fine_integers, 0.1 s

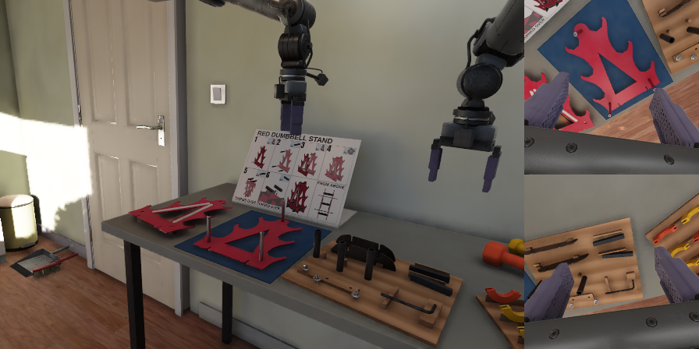R 414 -458 232, 2 1 -100, -15 -99 -2, 94. L 388 -51 311, 0 -1 -100, -73 -69 1, 94. Base. Camera -415 -477 400, 82 52 -24, 54 -84 4
41444,-45796,23150,-31177,2289,-284,9400,38842,-5053,31114,28771,-12420,41,9400,0,0,0

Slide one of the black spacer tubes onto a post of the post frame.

41444,-45796,21951,-31177,2289,-284,9400,38842,-5053,29914,28772,-12419,42,9400,-3,5,0
